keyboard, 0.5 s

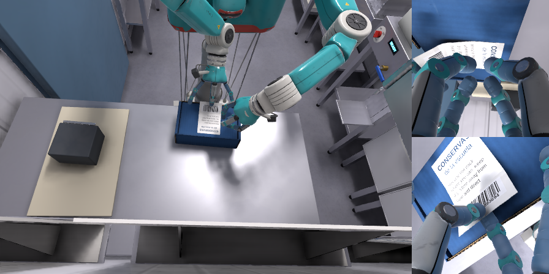R 73 644 453, -4 80 -59, 5 60 80, 0, tips 0 -2 121, 73 0 123, 0 8 123, -72 0 123. L 119 623 373, -49 86 12, 56 42 -72, 15, tips 0 14 123, 15 0 123, 0 -14 123, -14 0 123. Base. Camera 1649, 7 89 45, 100 -8 0

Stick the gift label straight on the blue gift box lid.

R> f6 w1 i6 L> a43 f44
